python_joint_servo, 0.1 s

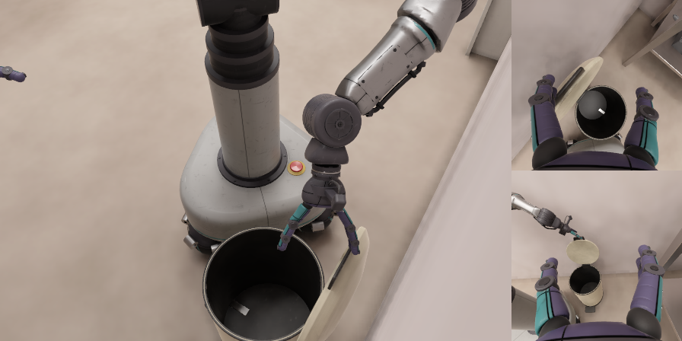R joints 130 116 64 107 -41 -61 29, 289 -340 858, 66 70 -27, 72 -69 -2, 83, tips 0 -50 96, 8 49 97, -8 49 97. L joints 84 17 67 81 45 43 -7, 460 18 653, 60 -23 -77, -21 -97 13, 83, tips 0 50 96, 8 -49 97, -8 -49 97. Torso joints 135. Camera 710 -94 1214, -57 8 -82, 22 97 -6
right.servo_j([2.268, 2.018, 1.110, 1.865, -0.710, -1.057, 0.498])
right.gripper.move(0.083)
right.move_thumb(0.000, -0.050, 0.096)
right.move_index(0.008, 0.049, 0.097)
right.move_middle(-0.008, 0.049, 0.097)
left.servo_j([1.461, 0.289, 1.170, 1.418, 0.790, 0.747, -0.119])
left.gripper.move(0.083)
left.move_thumb(0.000, 0.050, 0.096)
left.move_index(0.008, -0.049, 0.097)
left.move_middle(-0.008, -0.049, 0.097)
torso.move(0.135)

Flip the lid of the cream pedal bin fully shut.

left.servo_j([1.427, 0.227, 1.155, 1.224, 0.871, 0.661, -0.209])
